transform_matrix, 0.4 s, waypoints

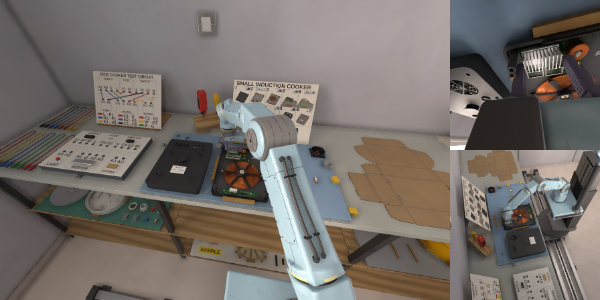R 644 284 52, 0 -1 -100, 0 -100 1, 56. Base. Camera 23 198 597, 74 12 -67, 16 -99 0
matrix: 1.000 -0.004 -0.002 0.644 -0.004 -1.000 -0.007 0.284 -0.002 0.007 -1.000 0.052; gripper: 0.056
base: 0.000 0.000 0.000

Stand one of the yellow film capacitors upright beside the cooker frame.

matrix: 0.999 -0.051 0.002 0.641 -0.051 -0.999 -0.007 0.269 0.002 0.006 -1.000 0.087
